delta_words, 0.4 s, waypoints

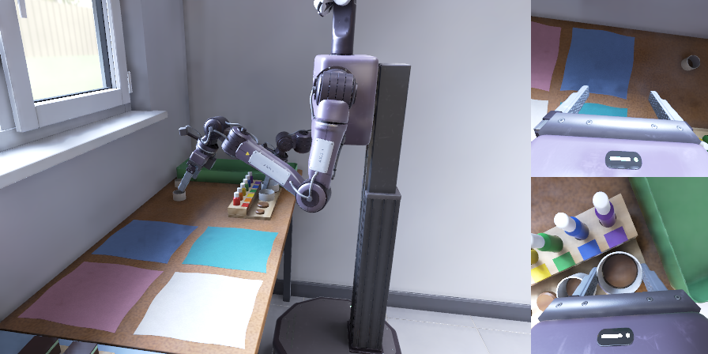R 22 564 1534, -27 95 15, 49 0 87, 74. L -251 421 1179, -49 87 8, 15 -1 99, 110. Base. Camera 606, 0 33 95, 100 -1 0

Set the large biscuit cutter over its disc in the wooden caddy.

R down 8 close 3 L right 0
